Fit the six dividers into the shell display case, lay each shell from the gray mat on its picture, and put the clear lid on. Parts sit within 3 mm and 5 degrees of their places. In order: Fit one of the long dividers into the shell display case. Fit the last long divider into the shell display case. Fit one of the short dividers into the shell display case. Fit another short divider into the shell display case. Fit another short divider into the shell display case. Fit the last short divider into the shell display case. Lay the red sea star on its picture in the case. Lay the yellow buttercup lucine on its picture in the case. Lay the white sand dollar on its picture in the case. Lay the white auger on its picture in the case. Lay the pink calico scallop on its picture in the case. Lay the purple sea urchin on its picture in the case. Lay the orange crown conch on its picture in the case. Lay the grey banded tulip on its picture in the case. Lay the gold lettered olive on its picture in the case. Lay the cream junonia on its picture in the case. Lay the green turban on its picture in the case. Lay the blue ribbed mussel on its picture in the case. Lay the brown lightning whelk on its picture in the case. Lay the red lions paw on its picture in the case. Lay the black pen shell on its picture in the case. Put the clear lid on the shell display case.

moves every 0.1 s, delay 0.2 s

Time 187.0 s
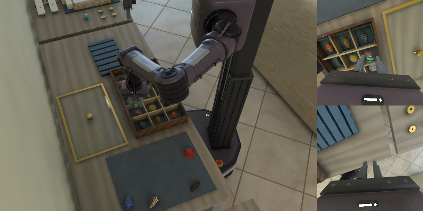C552 R454767623500600500488500599016e517677654 L474774474500600499400500495032e509677416

L515500565500491500500e465499554
L514499565500491500500e470497559
Re498500499 L515500564501491500500e476497562
L514500563501491500500e482502560
L514503559500491500500e489503561
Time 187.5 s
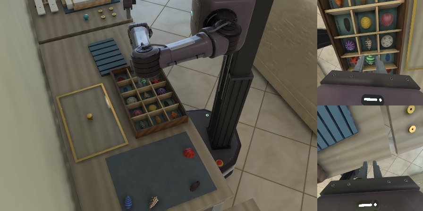C552 R454768623500600500488500599016e517677654 L481774511500600499402500479032e489677444

L512507552500492500500e496501558
L509515539501495500500e499507543
L507520524501497500500
L504517510
L501511501
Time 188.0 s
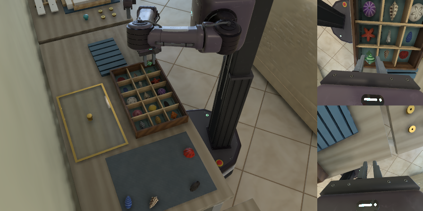C552 R454767623500600500488500599016e517677654 L486779541501600499407500464032e483679475

L501505499
hold
hold
hold
hold
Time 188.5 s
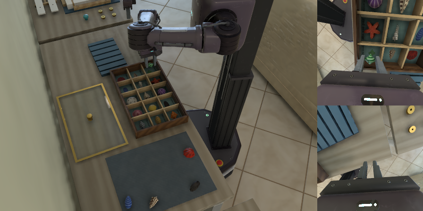C552 R454767623500600500488500599016e517677654 L487784544500600500407500463032e484683478

hold
L501499498
L501499497
hold
hold
hold
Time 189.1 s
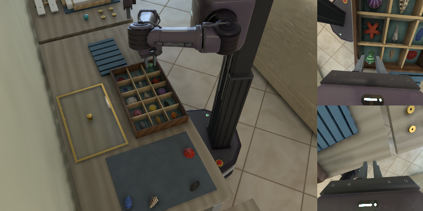C552 R454767623500600500488500599016e517677654 L487784544500600500407500463032e484683478

hold
L501499499500500501500
hold
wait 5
L501504499
L502509499
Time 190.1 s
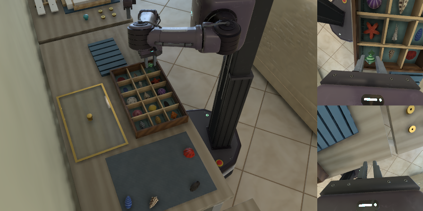C552 R454767623500600500488500599016e517677654 L487784544500600500407500463032e483682478

L502513499
L501515499
L501514500
L501512499
L501509499
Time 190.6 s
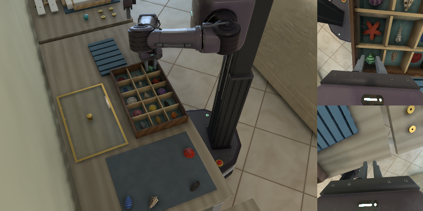C552 R454767623500600500488500599016e517677654 L487790544500600500407500463032e484686479

L501505499501500500510
L501501499501500500506
L501499499500500500500
hold
hold
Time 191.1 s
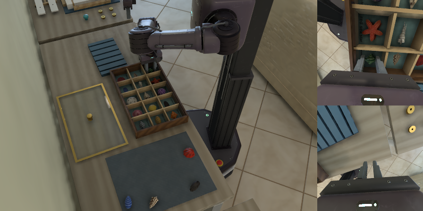C552 R454767623500600500488500599016e517677654 L487794544500600500407500463032e484689479

hold
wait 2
L501491499
L501481499
L501471496e498482495
L501465490e497477489
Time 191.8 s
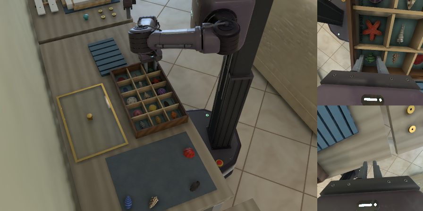C552 R454767623500600500488500599016e517677654 L487791544500600500407500463038e484688479

Re498501499 L499467475500501500500
L497474456500502500504
L494484443500503500500
L494495435500503500500
L494498433500503500500
